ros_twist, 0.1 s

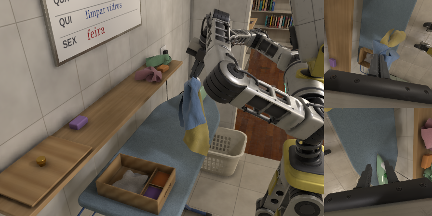R 444 -197 1160, 41 -3 -91, 91 -6 42, 32. L 430 54 1271, 34 -2 -94, -94 5 -34, 2. Base. Camera 236 941 1653, 30 -81 -50, -94 -33 -2

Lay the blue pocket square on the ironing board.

right_twist: {linear: {x: -0.003, y: 0.010, z: -0.027}, angular: {x: 0.29, y: 0.19, z: 0.09}}
right_gripper: {position: 0.037}
left_twist: {linear: {x: 0.000, y: 0.000, z: 0.000}, angular: {x: 0.00, y: 0.00, z: 0.00}}
left_gripper: {position: 0.003}
cmd_vel: {linear: {x: 0.000, y: 0.000}, angular: {z: 0.00}}
